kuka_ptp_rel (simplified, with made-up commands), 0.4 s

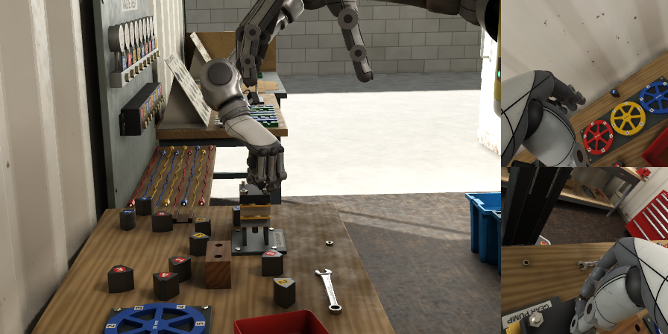R joints 88 55 -122 87 -28 56 58, 529 -192 975, 0 -1 -100, -66 75 0, 0, tips 18 40 122, 19 63 123, 7 47 75, -11 44 67. L joints 85 102 -66 122 -92 67 -136, 499 343 1266, 0 0 -100, -100 0 0, 104, tips 9 10 133, 25 -112 135, 6 -113 135, -11 -113 131. Torso joints 831. Base. Camera 571 1071 1349, -1 -97 -25, -100 2 -2

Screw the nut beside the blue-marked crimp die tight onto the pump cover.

R: PTP_REL {A1 0.30, A2 10.03, A3 -4.16, A4 17.56, A5 4.65, A6 -37.12, A7 30.45}
L: PTP_REL {A1 -0.04, A2 -0.12, A3 -0.04, A4 -0.17, A5 -0.02, A6 -0.02, A7 -0.08}
